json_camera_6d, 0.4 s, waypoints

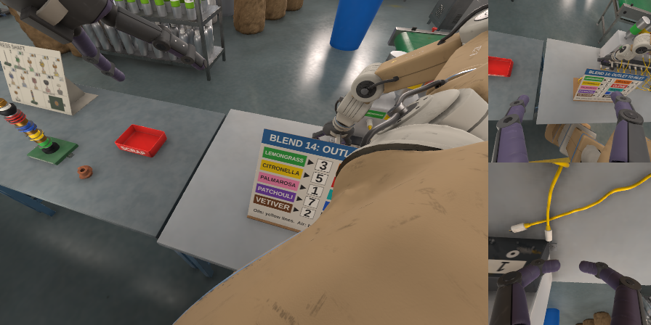R 314 -66 754, 8 36 93, -96 -22 17, 26, tips 0 -21 130, 0 21 130. L -133 -138 291, 33 12 94, 94 3 -33, 126, tips 0 75 146, 0 -74 147. Base. Head -45 52. Camera 647, 0 -61 -79
{"right": {"position": [0.314, -0.066, 0.754], "rotation": [-0.265, 0.905, -0.332, -0.961, -0.221, 0.167], "gripper": 0.026, "thumb": [0.000, -0.021, 0.130], "index": [0.000, 0.021, 0.130]}, "left": {"position": [-0.133, -0.138, 0.291], "rotation": [0.065, -0.992, 0.104, 0.943, 0.027, -0.333], "gripper": 0.126, "thumb": [0.000, 0.075, 0.146], "index": [0.000, -0.074, 0.147]}, "base": [0.000, 0.000, 0.000], "head": [-0.785, 0.909]}

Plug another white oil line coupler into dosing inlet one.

{"right": {"position": [0.357, -0.019, 0.789], "rotation": [-0.251, 0.927, -0.279, -0.964, -0.213, 0.159], "gripper": 0.026, "thumb": [0.000, -0.021, 0.130], "index": [0.000, 0.022, 0.131]}, "left": {"position": [-0.133, -0.137, 0.291], "rotation": [0.064, -0.992, 0.105, 0.942, 0.026, -0.334], "gripper": 0.126, "thumb": [0.000, 0.075, 0.146], "index": [0.000, -0.074, 0.147]}, "base": [0.000, 0.000, 0.000], "head": [-0.785, 0.909]}
